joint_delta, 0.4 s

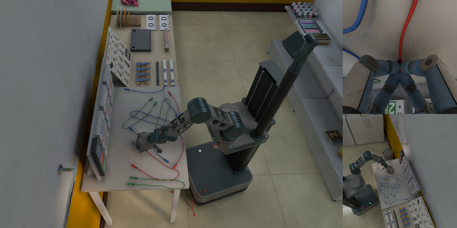R joints -60 67 43 105 23 2 -11, 622 -49 829, 40 -45 -80, 91 5 42, 3, tips 0 -14 156, 14 0 156, 0 8 153, -9 0 153. Torso joints 579. Base. Camera 750 764 2189, -23 -57 -79, -94 33 4

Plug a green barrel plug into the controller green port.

R501500505500500494502497t500526481i461500468m500469474r532500473 B500500500
